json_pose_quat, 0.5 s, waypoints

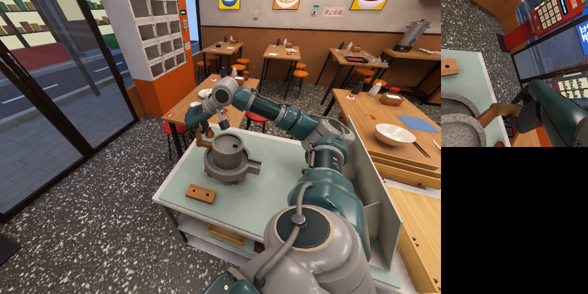R 532 -312 1010, 31 -22 -93, 54 84 -2, 12, tips 16 27 124, 15 64 126, 7 45 62, -10 43 56, -22 42 51. Base. Head -42 44. Camera 113 -60 1389, 53 -48 -70, -67 -74 0
{"arm": {"position": [0.532, -0.312, 1.010], "rotation": [0.180, 0.276, 0.942, -0.062], "gripper": 0.012, "thumb": [0.016, 0.027, 0.124], "index": [0.015, 0.064, 0.126], "middle": [0.007, 0.045, 0.062], "ring": [-0.010, 0.043, 0.056], "little": [-0.022, 0.042, 0.051]}, "base": [0.000, 0.000, 0.000], "head": [-0.734, 0.766]}

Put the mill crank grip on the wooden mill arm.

{"arm": {"position": [0.534, -0.314, 1.004], "gripper": 0.000, "thumb": [0.015, 0.035, 0.123], "index": [0.016, 0.056, 0.124], "ring": [-0.010, 0.042, 0.056], "little": [-0.021, 0.042, 0.051]}}
